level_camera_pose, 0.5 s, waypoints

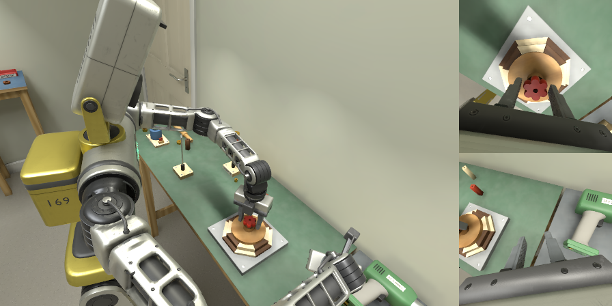R 300 645 405, 21 78 58, 94 0 -34, 36. L 112 692 576, 0 100 0, 88 0 -47, 52. Base. Camera 780, 4 59 81, 100 -7 0
R575661351521578558594500466036 L528673394500600500588500453052 B500500500

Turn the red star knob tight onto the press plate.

L528673394501600500598499479052
